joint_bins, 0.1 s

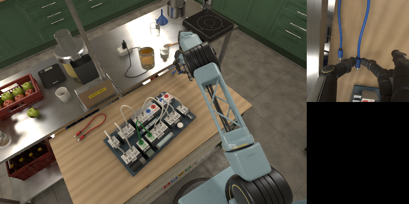R joints 9 67 -22 58 27 61 127, 888 -269 70, -2 6 -100, -93 -36 0, 9, tips 0 -16 175, 30 100 174, 0 16 177, -30 105 172. Torso joints 618. Base. Camera 121 306 1087, 51 -22 -83, -48 -87 -7

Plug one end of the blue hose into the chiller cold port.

125 117 128 145 123 117 112 0 128 128 128 128 129 128 128 128 128 128 128 128 128 128 128 128
